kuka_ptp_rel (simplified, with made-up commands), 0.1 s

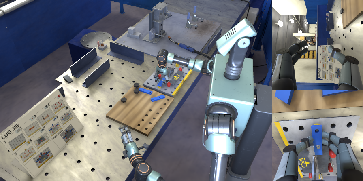R joints 9 42 90 41 -99 15, 456 -476 47, 1 -2 -100, 96 -26 1, 20, tips 0 -19 145, 12 18 146, -12 18 146. L joints -15 42 116 125 -32 -85, 501 199 256, 65 -76 2, 5 2 -100, 55, tips 0 37 145, 12 -35 146, -12 -35 146. Torso joints 927. Base. Camera 168 953 1283, 24 -70 -67, -96 -29 -3

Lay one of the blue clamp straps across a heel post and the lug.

R: PTP_REL {A1 -0.07, A2 -0.27, A3 -0.32, A4 -0.30, A5 0.31, A6 -0.21}
R: GRIP(5.3)
L: GRIP(55.5)
